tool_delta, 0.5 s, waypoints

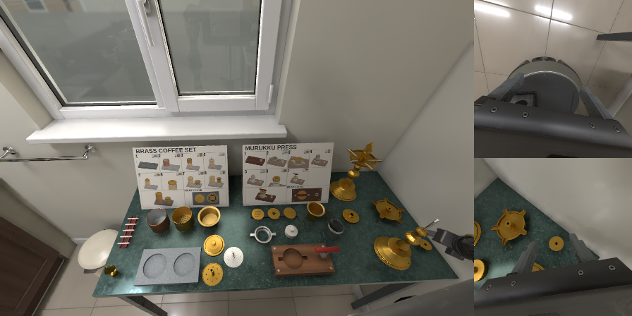R 764 712 311, 37 76 53, 82 0 -58, 64. L -297 1100 -184, 0 99 11, 0 -11 99, 110. Base. Camera 1624, 0 69 72, 100 0 0

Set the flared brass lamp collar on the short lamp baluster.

R490500511500501499500 L500500500 B500500500
